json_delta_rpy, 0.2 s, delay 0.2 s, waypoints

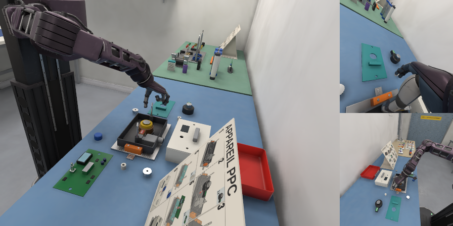R 483 39 947, 2 2 -100, 60 80 2, 71, tips 13 -2 104, 20 81 105, 5 81 105, -8 34 56, -18 33 50. Base. Camera 817 -650 1358, -31 81 -50, 90 42 11

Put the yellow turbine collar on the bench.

{"arm": {"position": {"x": 12.4, "y": -60.1, "z": 7.3}, "rotation": {"roll": -0.6, "pitch": 0.6, "yaw": -27.8}, "grip": 0.89, "thumb": {"thumb_x": 0.0, "thumb_y": -0.2, "thumb_z": 0.2}, "index": {"index_x": -0.3, "index_y": 0.7, "index_z": -0.2}, "middle": {"middle_x": 0.0, "middle_y": 0.2, "middle_z": 0.0}, "ring": {"ring_x": 0.0, "ring_y": -0.1, "ring_z": 0.0}, "little": {"little_x": 0.4, "little_y": 0.1, "little_z": -1.0}}, "base": {"forward": 0.1, "left": -0.2, "turn_left": 0.0}}
